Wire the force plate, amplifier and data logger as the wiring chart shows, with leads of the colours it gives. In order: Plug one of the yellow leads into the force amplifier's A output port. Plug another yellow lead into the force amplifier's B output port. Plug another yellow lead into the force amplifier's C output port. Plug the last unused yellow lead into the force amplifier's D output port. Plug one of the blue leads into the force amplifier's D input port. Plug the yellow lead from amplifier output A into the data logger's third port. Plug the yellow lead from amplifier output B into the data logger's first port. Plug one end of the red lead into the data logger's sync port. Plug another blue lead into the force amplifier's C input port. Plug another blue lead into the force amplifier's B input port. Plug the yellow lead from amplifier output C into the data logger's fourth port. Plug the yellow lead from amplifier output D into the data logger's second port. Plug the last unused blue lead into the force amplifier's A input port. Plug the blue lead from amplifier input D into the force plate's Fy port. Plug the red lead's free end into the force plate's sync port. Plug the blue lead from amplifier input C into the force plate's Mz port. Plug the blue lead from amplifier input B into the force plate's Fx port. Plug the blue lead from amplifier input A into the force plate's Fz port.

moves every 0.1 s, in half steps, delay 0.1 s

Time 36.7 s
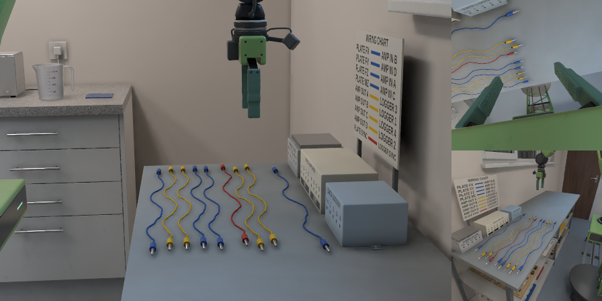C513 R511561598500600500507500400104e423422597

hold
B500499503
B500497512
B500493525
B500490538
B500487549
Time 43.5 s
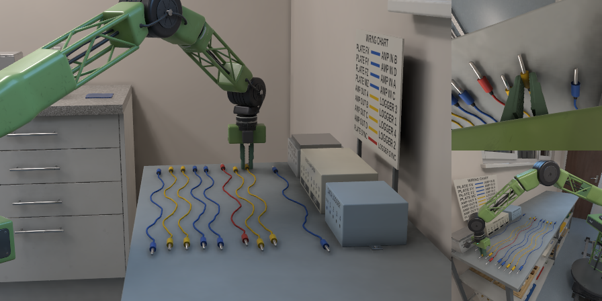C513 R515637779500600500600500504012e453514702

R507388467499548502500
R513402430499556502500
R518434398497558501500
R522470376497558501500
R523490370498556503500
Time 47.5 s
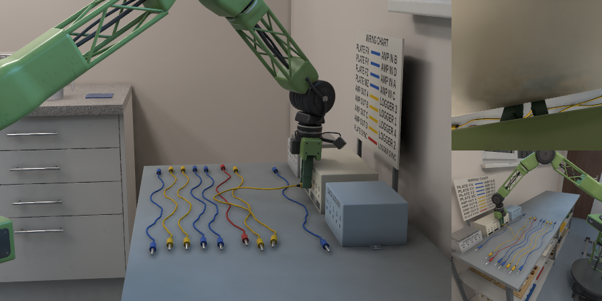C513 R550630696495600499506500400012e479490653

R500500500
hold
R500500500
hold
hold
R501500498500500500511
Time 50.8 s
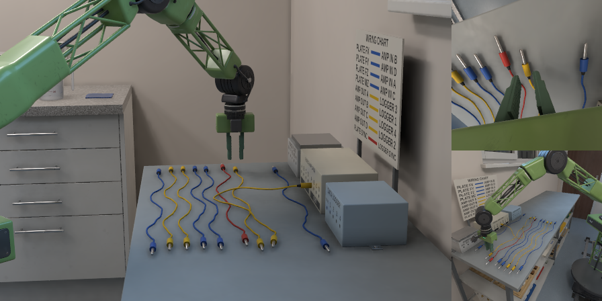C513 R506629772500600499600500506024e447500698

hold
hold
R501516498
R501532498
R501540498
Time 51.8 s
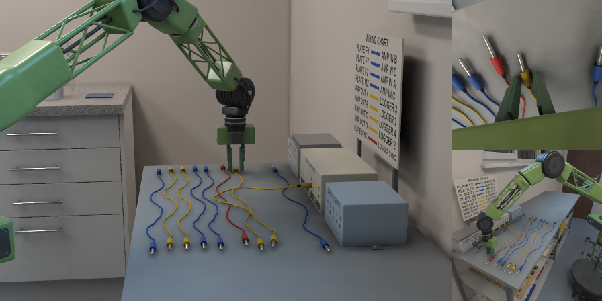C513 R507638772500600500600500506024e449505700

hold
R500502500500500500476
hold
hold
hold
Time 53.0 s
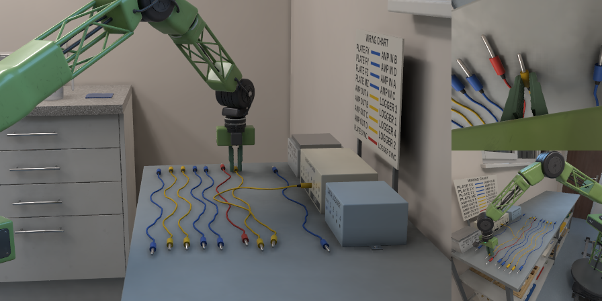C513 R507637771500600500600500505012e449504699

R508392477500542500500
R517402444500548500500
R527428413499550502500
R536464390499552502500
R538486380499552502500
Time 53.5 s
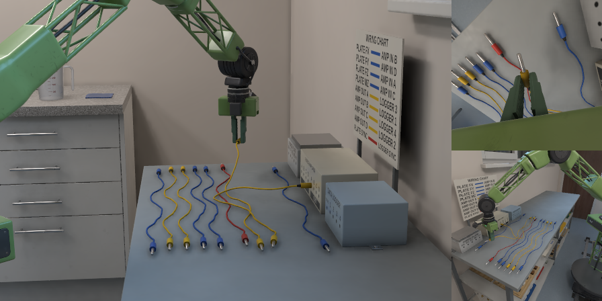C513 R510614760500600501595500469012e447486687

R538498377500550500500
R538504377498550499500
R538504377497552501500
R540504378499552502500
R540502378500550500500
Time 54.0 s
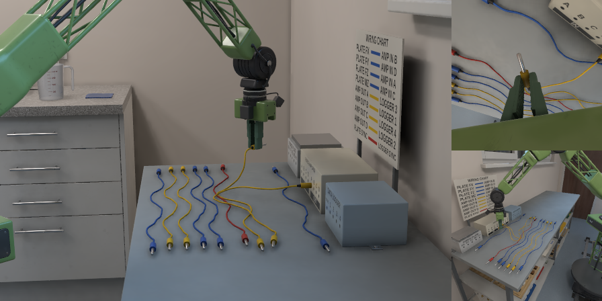C513 R521612728500600500570500429012e455475669

R540504378500550500500
R541512379498550499500
R544522383497552501500
R546546406499550502500
R548572431500546500500
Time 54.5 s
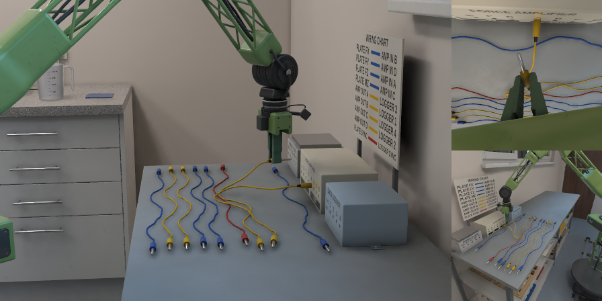C513 R532615696500600500529500404012e464470651

R541574465498530499500
R526556488498514499500
R512530500
hold
hold
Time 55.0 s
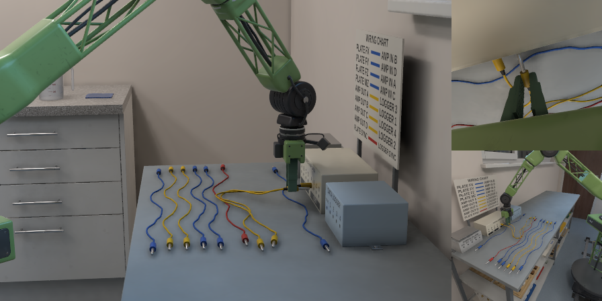C513 R541630687500600500506500400012e474481649

hold
R509502501
R518500502
R528502504
R536500504
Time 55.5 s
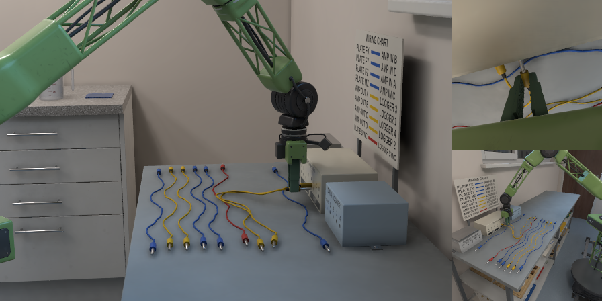C513 R542630687500600500506500400012e475481649

R543500504
R544500502
R537500502501500498500
R525500502
R508500503
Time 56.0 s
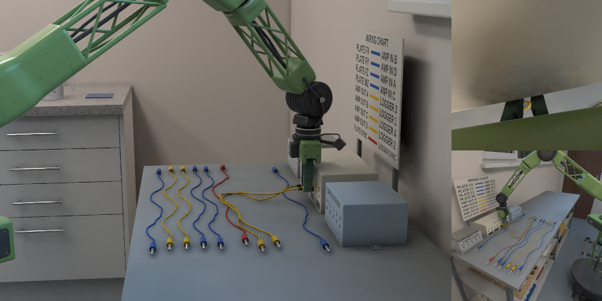C513 R551630687499600499506499400012e479486648

R502500501
R500500500
R500500500
hold
hold
R500500500500500500512
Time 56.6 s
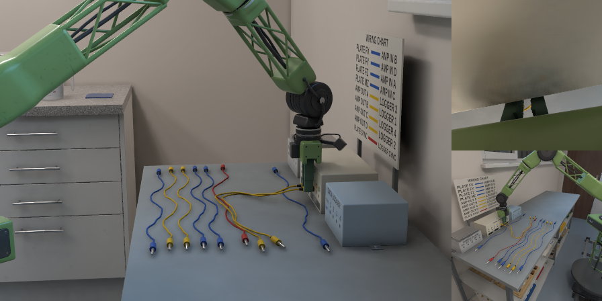C513 R551630687500600500506500400012e479486648

hold
hold
hold
hold
hold
R489474502500496500500
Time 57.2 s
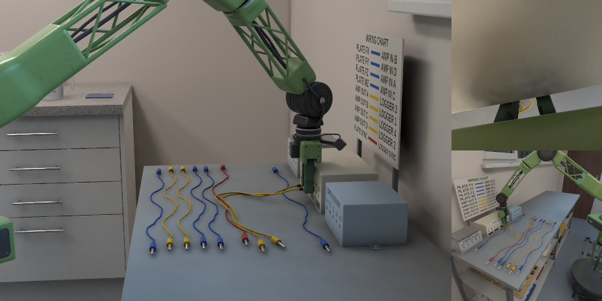C513 R551630688500600500506500400024e479486648

R474450512500490500500
R445446541501474498500
R422464574500460500500
R410480592500452500500
R409490599500452500500
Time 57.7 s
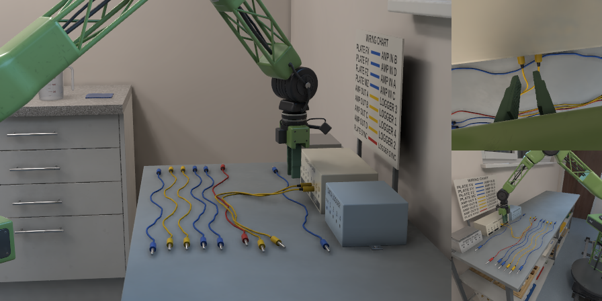C513 R540621696500600500524500403024e470477652

R411500600499452502500
R408500600499452502500
R409500599500450500500
R411500600500450500500
R411500600502452501500
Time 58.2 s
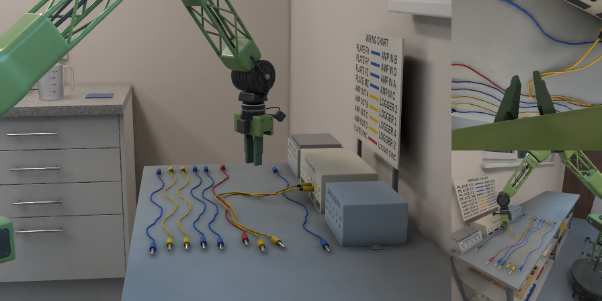C513 R515620722500600500564500423024e455475669

R410500601502452501500
R410498601500452500500
R410500601500452500500
R409502599500452500500
R410504597502452501500
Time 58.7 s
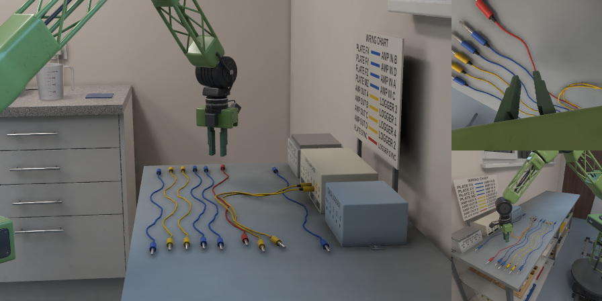C513 R491620749500600500591500459024e439476685

R412516598502452501500
R417530589500454500500
R437540569500462500500
R460540544502474501500
R484524518502486501500
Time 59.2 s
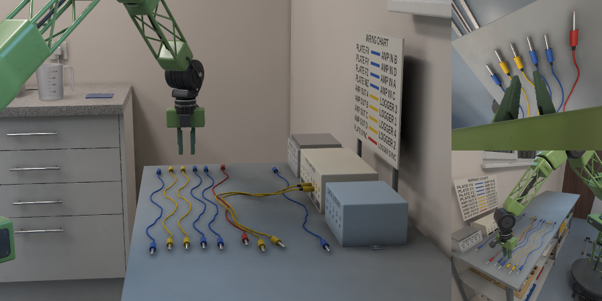C513 R469625773500600500600500500024e426483701

R494508506
hold
hold
R501518498
R501534498
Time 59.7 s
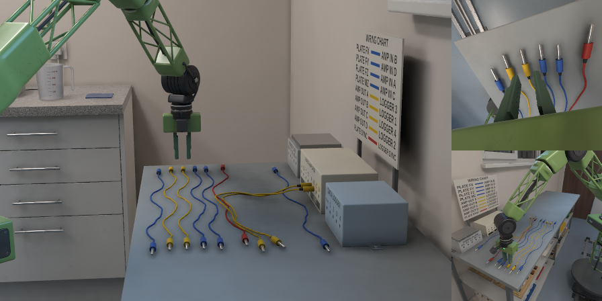C513 R467629775500600500600500506024e425485703

R502542501
R500536500
R500526500
R500520500
R500512500
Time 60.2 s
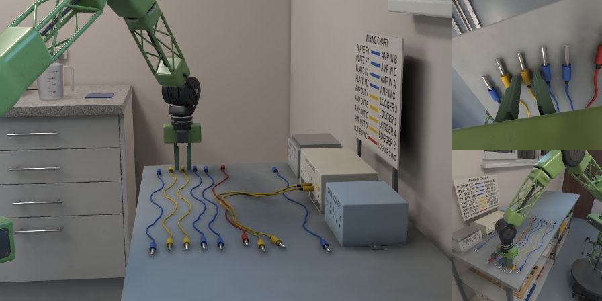C513 R467637775500600500600500506024e427491706

hold
hold
R500500500500500500476
hold
hold
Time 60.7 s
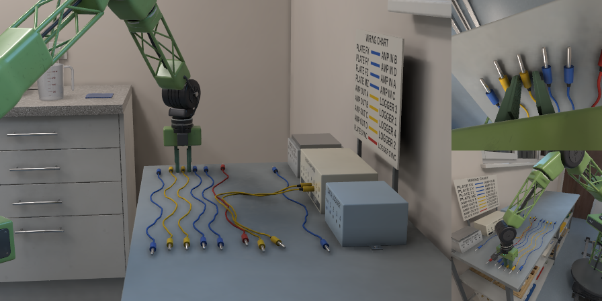C513 R467639775500600500600500506018e427492706

hold
hold
hold
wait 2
R500474500500504500500
R501442498500508500500
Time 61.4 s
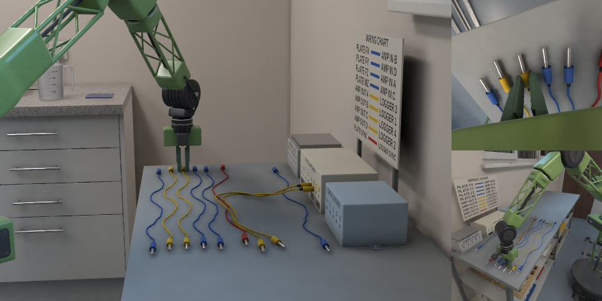C513 R467639775500600500600500506012e427492706

R506408490500520500500
R518392479500534500500
R537402453500540500500
R558426428499542502500
R574462410499542502500
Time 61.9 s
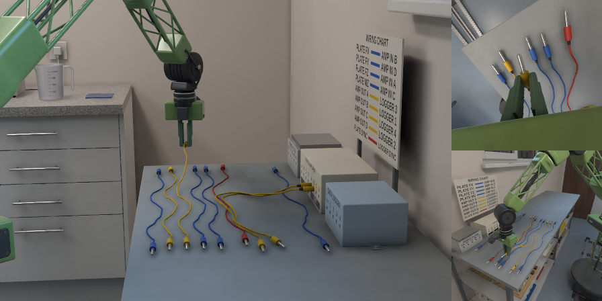C513 R471617770501600501599500484012e425477696

R579484401499542502500
R580498397498540499500
R580500397498540499500
R578500396500540500500
R578502396500542500500
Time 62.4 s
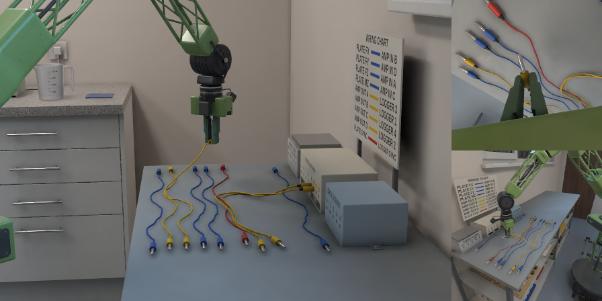C513 R492611744500600500585500448012e437469679

R576504395498542499500
R575502394498540499500
R571502391500540500500
R570504390500542500500
R568504389500542500500
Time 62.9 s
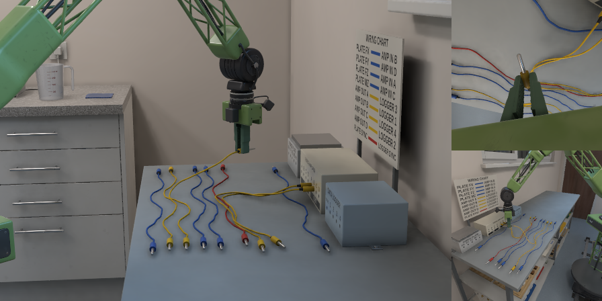C513 R512612716500600501560501420012e451466663

R568508389498540499500
R567512391498540499500
R570524398499540502500
R568550415500540500500
R565572439498538499500
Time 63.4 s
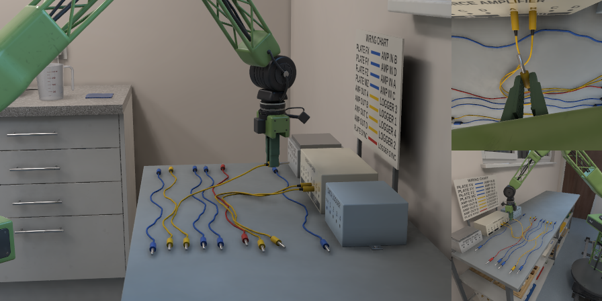C513 R530615687500600500525500403012e464467646

R546574468498526499500
R528558489
R512530500501502498500
R503512502
hold
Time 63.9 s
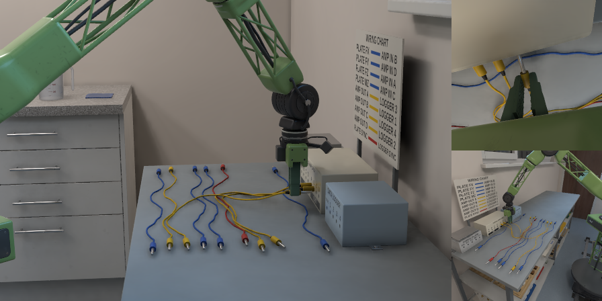C513 R541631679500600500506500400012e476479644

hold
R507498500
R516496501
R527498503
R536500504
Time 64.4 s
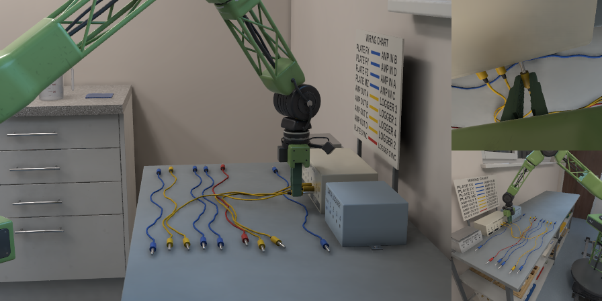C513 R543631678500600500506500400012e476480643

R543500504
R546500503
R538502503
R527500503
R506500502
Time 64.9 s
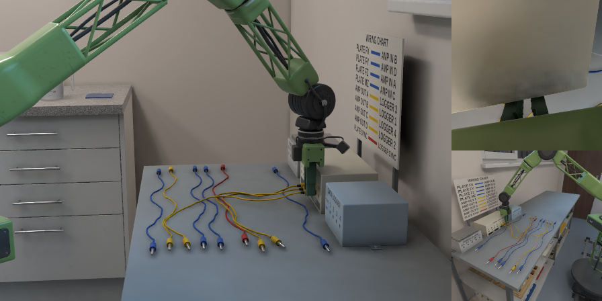C513 R551630679499600500506500400013e480484643

R500500500
R497500501
hold
hold
R498500499500502500511
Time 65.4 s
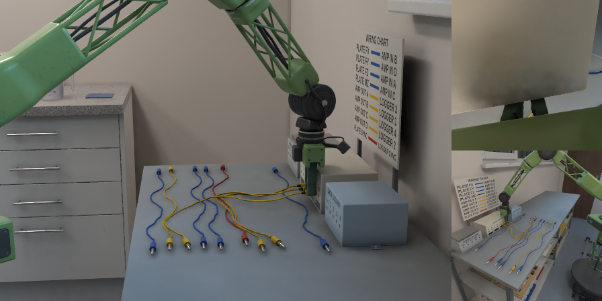C513 R552631679500600500507500400012e480484643

hold
hold
hold
hold
hold
R489474502499496502500
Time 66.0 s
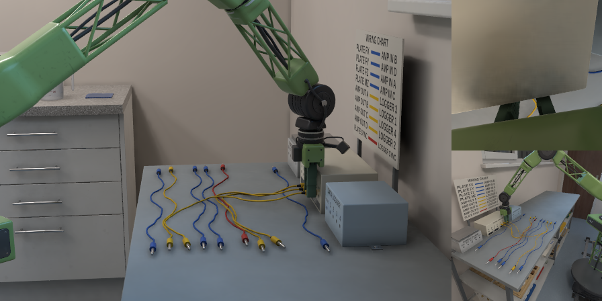C513 R551631679500600500506500400023e480484643

R476450511499490502500
R448446541500476500500
R423462569500464500500
R410478590500458500500
R408490596500456500500
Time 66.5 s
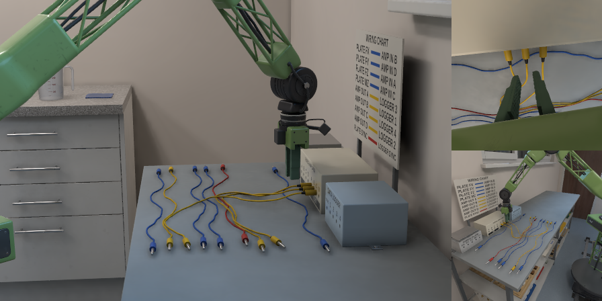C513 R538620690500600500526500403023e471475647

R409500599500456500500
R409500599500456500500
R408498596500456500500
R408502596500458500500
R409500599500458500500
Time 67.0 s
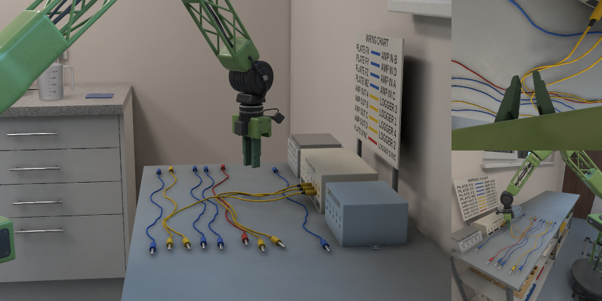C513 R514620715500600500562500422023e456472663

R409498599502456501500
R410500597501456503500
R410500597500456500500
R409500599500456500500
R407500597502456501500
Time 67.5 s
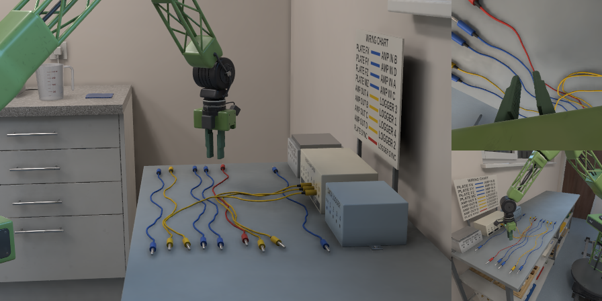C513 R489620742501600500588499453023e440472680

R410502597502458501500
R410506597500458500500
R411516595500456500500
R418530588500458500500
R438538565502468501500
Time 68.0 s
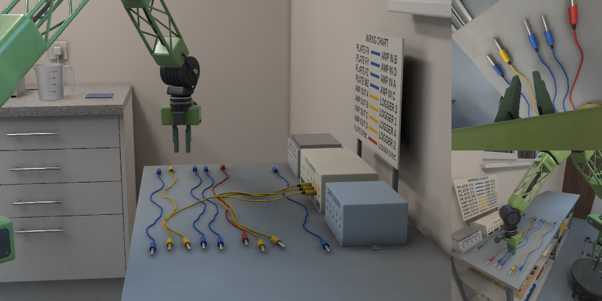C513 R465622767500600500600500491023e425476695

R460540541502478501500
R484526518500488500500
hold
hold
R501500498502500501500
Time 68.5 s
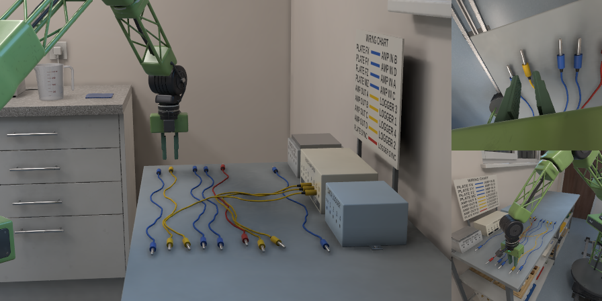C513 R458629775500600500600500506023e420483704

hold
hold
R500516500
R501534498
R501540498
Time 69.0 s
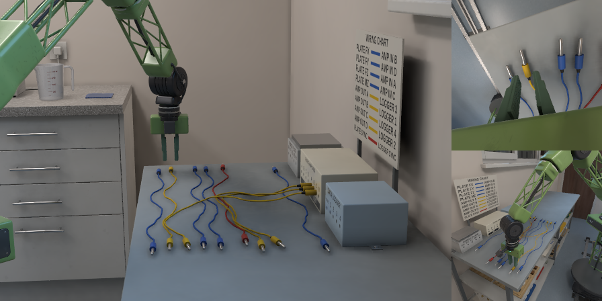C513 R458631775500600500600500506023e420483704

R499532497
R500524500
R500522500
R500512500
hold
